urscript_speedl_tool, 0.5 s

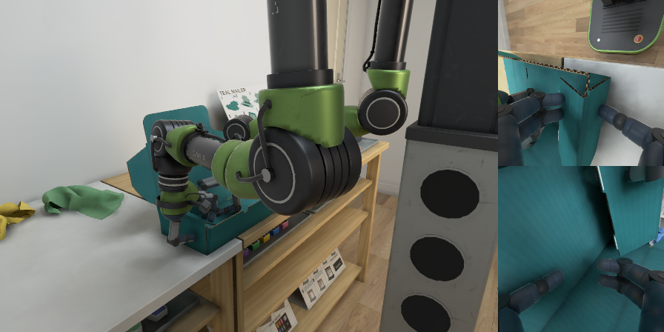R -114 412 830, -61 74 -27, -67 -67 -32, 42, tips 0 -30 129, 12 29 131, -12 29 131. L -112 391 695, 32 85 41, -53 52 -67, 41, tips 0 30 129, 12 -28 130, -12 -29 131. Base. Camera 436, 0 32 95, 100 1 0

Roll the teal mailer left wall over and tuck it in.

speedl(in_tool([0.000, 0.000, 0.000, 0.00, 0.00, 0.00]), a=5) # right
rq_move(137) # right
set_thumb([0.000, 0.000, 0.000]) # right
set_index([0.000, 0.000, 0.000]) # right
set_middle([0.000, 0.000, 0.000]) # right
speedl(in_tool([0.002, 0.006, 0.007, -0.07, 0.01, 0.00]), a=5) # left
rq_move(173) # left
set_thumb([0.000, 0.000, 0.000]) # left
set_index([0.000, -0.003, 0.002]) # left
set_middle([0.000, 0.000, 0.000]) # left
set_base([0.000, 0.000, 0.000])
